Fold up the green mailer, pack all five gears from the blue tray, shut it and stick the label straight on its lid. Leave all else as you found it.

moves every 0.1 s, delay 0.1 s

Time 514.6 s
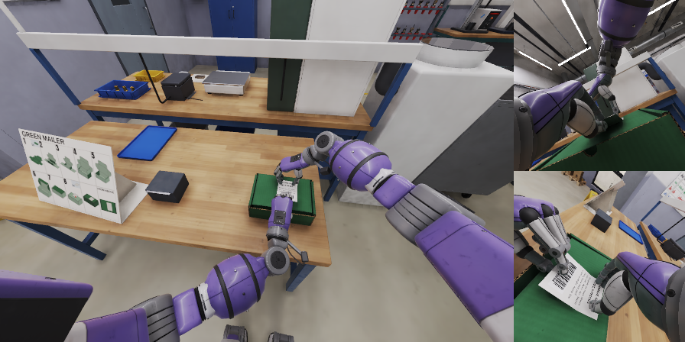C547 R531629355501600500403501526035t515522624i521572625m505572625r488572621e576566283 L528626331525553581497584446000t516463623i517446624m506455563r490456556e450605245 E507547

Rm499505502 L499498481t502499499i500499500m500500501r500501501
L499499492t499502501i499497501m500500502r500502504
Ri500503501m499504502 Lt498504502i499496501m500501507r500503506
Ri500502501 Lt498504502i499496501m500501504r500502506
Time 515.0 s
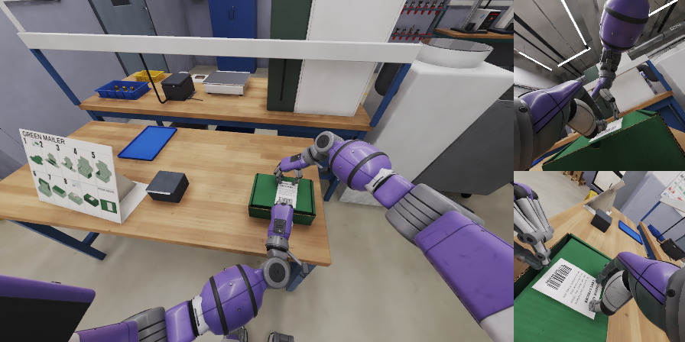C547 R531629355501600500403501526036t515522624i521573626m504573625r488572621e576566283 L528625326526553581497584446000t517463623i516443625m507456566r490459559e448606242 E507547

Rm499503502 Lr500501506
Lt499501500i500498500m500501504
Ri501502500m499503502 Lt499501500
L500501502r500500501
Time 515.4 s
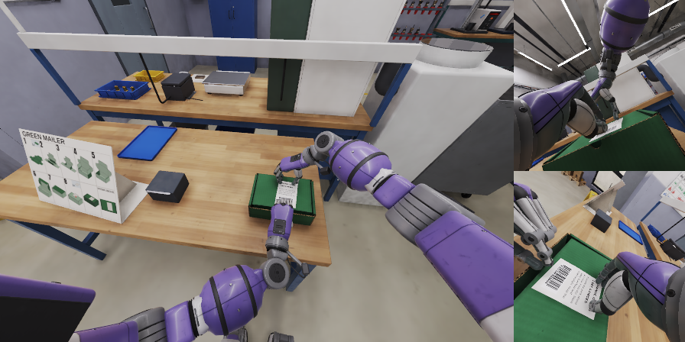C547 R531629355501600500403501526035t515522624i520572626m504572626r488572621e576566283 L528625326526553581497584446002t516466624i516441625m507457571r490460565e448606242 E507547

Lm500500502
Rm499503502 L500501502m500499502
Ri500501500
hold
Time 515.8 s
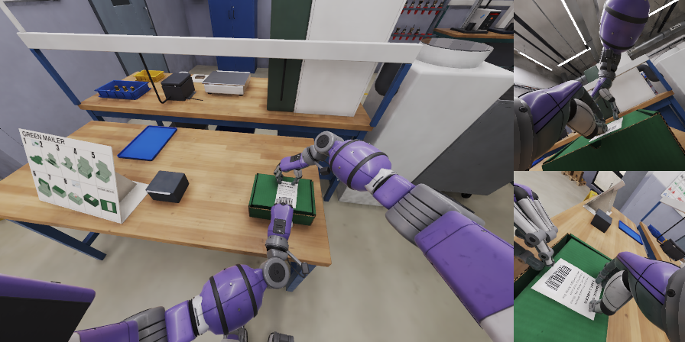C547 R531629355501600500403501526035t515522624i521573626m504572625r488572621e576566283 L528625327526553581497584446003t515466624i516440625m507457574r490460566e448606242 E507547

L496499501499500500500e494499502
L479493500497502502500e475498497
R503506499i500501500 L459486500495504504500e455495491
R503501500i500500499 L448484503494504505500e445490492
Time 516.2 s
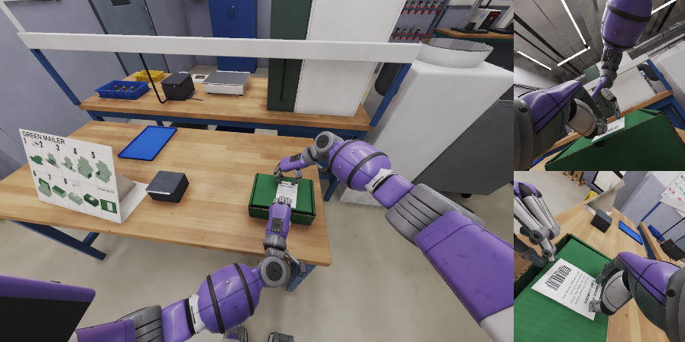C547 R531629355501600501403501526035t515522624i521573626m504572625r488572621e576567283 L519623326526557578493582443003t515466624i516440625m507457574r490460566e438604240 E507547

R502494498i500499500 L447484507494505504500t500504500i499496500
R500489491 L448487510495505504500t500510500i499490500
R498487482i500499500m500499499 L448488511495504505500t500514500i499486500
R497497476m501497498 L448489511495504505500t500516500i500484500
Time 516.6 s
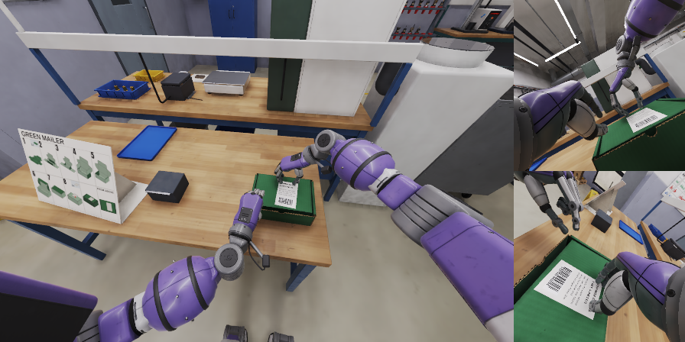C547 R531625350502600500404502526036t515522624i521572625m503574627r488572621e582566280 L497617329527565571483576437017t515475624i515431625m507456574r490460566e415596241 E507547

R497508478e515505487 L448490511494504504500
R498517486 L446490512494505504500
R499517496 L448490512494505505500
R499512499 L447490512494504505500t500501500
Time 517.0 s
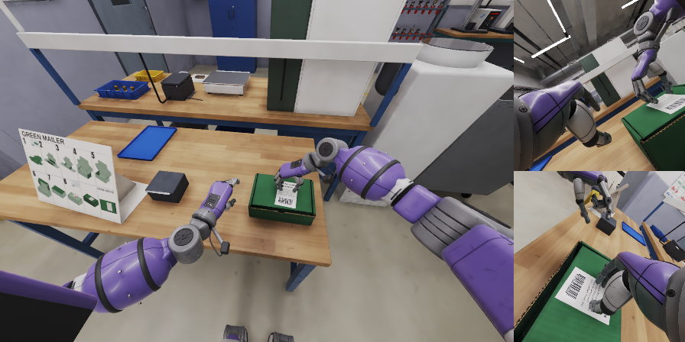C547 R530629345503600500404502526034t515522624i521572625m504572625r488572621e585569277 L477613333528571564475570433033t515486624i515420625m507456574r490460566e394578245 E507547

L452490511495504504500
L469494507496502503500
R501505499i500502501
R502500499m500503501 L499501501500500500500
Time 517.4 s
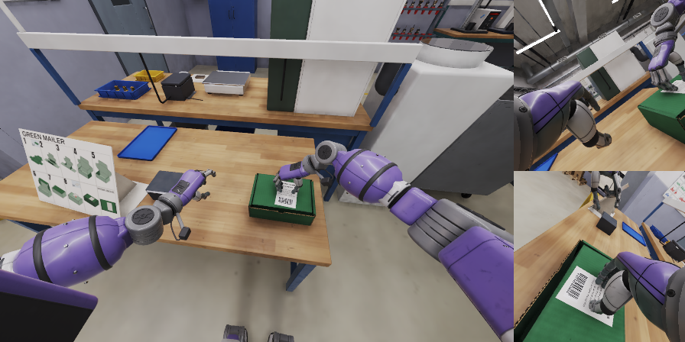C547 R530629345501600500404501526033t515522624i521570625m504570624r488572621e585569277 L461610337526577558469564430033t515487624i515420625m507456574r490460566e385565247 E507547

R501494497
R499488490m500502501
R497485482 L501499500
R497497478i500499500m500499500
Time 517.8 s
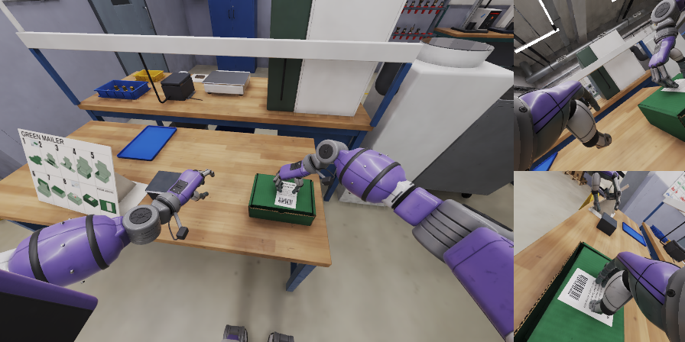C547 R529625341502600500404502526035t515522624i521572626m504573626r488572621e589568274 L461610337527577559469564430033t515487624i515420625m507456574r490460566e385565246 E507547

R497509479
R498516486
R499516495
R499511500
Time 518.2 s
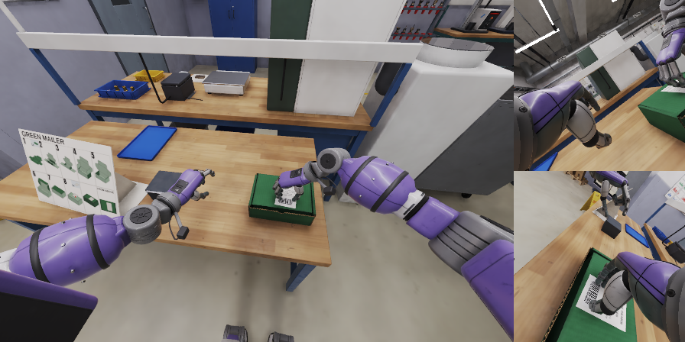C547 R528629335502600500404502526033t515522624i521570625m504571625r488572621e591571271 L461610337527576559469564430033t515487624i515420625m507456574r490460566e385565247 E507547

R501507500i500501500
Ri500502500
Ri500503500m500503501
hold
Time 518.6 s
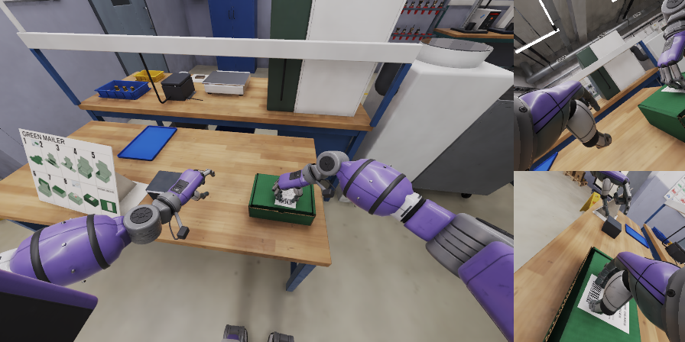C547 R528630335501600500404501526032t515523624i521570625m504570624r488572621e591571271 L461610337527577559469564430033t515487624i515420625m507456574r490460566e385565247 E507547

Ri500504501
Rm500503501
Rm499504502
R501505500t500496501i500508502m499507502r500503500
R501500500t500489501i500515501m499514502r500509500
R501492500t500490500i500517500m500516501
R503477500t500495499i499514499m500514500
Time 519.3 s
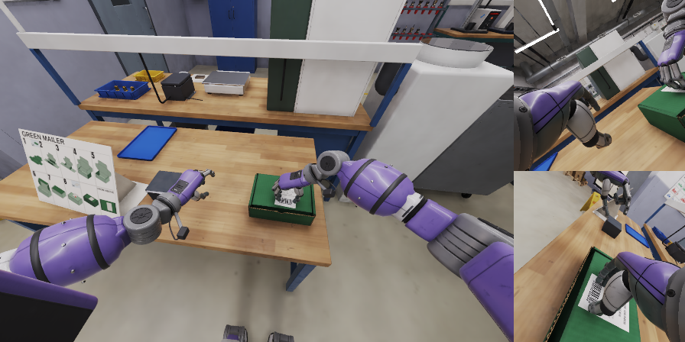C547 R529627335502600500404502526056t515513625i521585625m504584626r488580621e591570270 L461610337527577558469564430033t515487624i515420625m507456574r490460566e385565246 E507547

R509462499500501500500i500500499m500503500e515482500
R522466496500506501500i500494500m500496500e525482490
R535476493501512502500m500494499
R544486492501517502500m500495499
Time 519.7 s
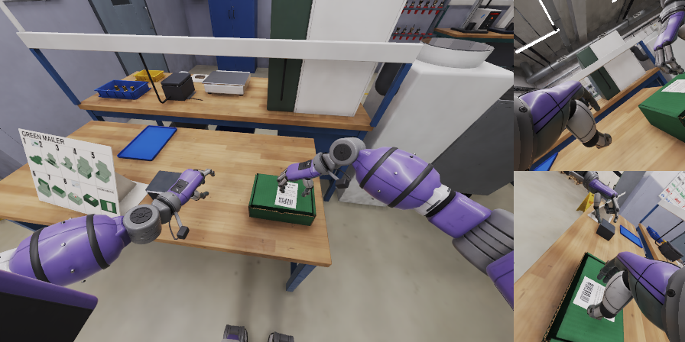C547 R537615333501600501406501534054t515513624i521581625m504583625r488581621e601564266 L461610337527577558469564430033t515487624i515420625m507456574r490460566e385565246 E507547

R547489492501519503500
R546493491501519503500
R546494491502519503500
R547493491502519503500
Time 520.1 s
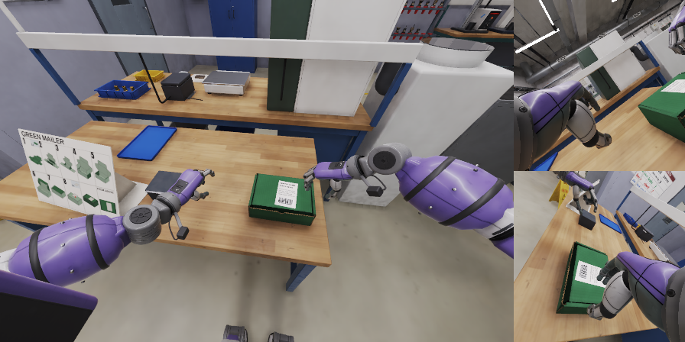C547 R559611329497600504422495562052t515513624i521581625m504580625r488581621e613559251 L461610337527577559469564430033t515487624i515420625m507456574r490460566e385565246 E507547

R547493491501519503500
R546493492501519502500
R543494493501518502500
R527496495501511502500
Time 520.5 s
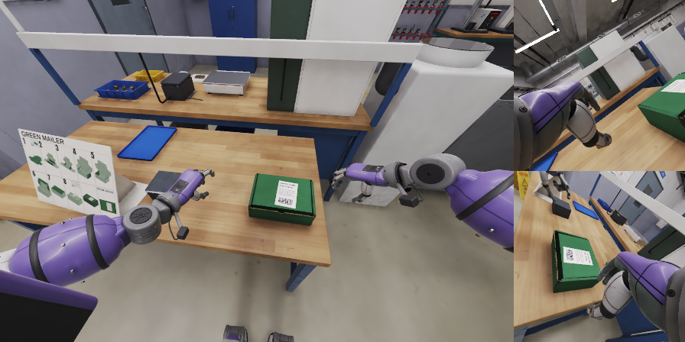C547 R576608326495600507439492579052t515513624i521581625m504580625r488581621e621552237 L461610337527576559469564430033t515487624i515420625m507456574r490460566e385565247 E507547

hold
hold
hold
hold
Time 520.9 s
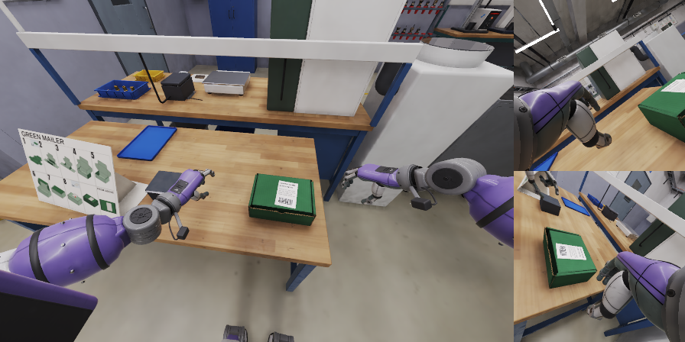C547 R578607326494600507442491581052t515513624i521581625m504580625r488581621e622551235 L461610337527577559469564430033t515487624i515420625m507456574r490460566e385565246 E507547

hold
hold
hold
hold
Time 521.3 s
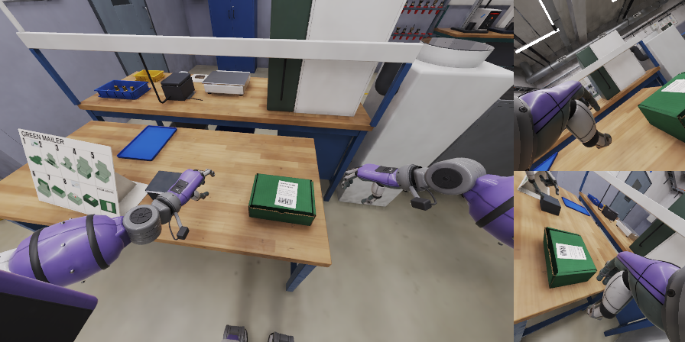C547 R578607326494600507442491581052t515513624i521581625m504580625r488581621e622551235 L461610337527577559469564430033t515487624i515420625m507456574r490460566e385565247 E507547

hold
hold
hold
hold
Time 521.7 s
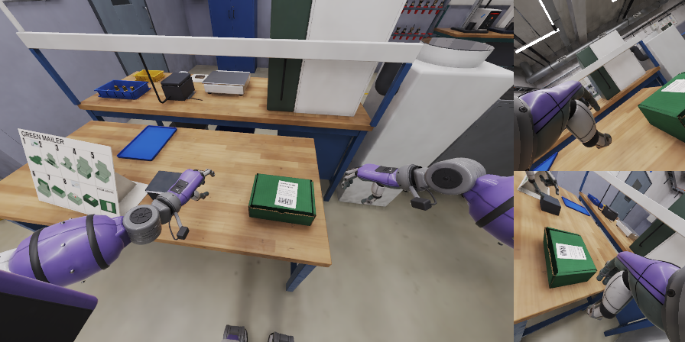C547 R578607326494600507442491581052t515513624i521581625m504580625r488581621e622551235 L461610337527577559469564430033t515487624i515420625m507456574r490460566e385565247 E507547

done
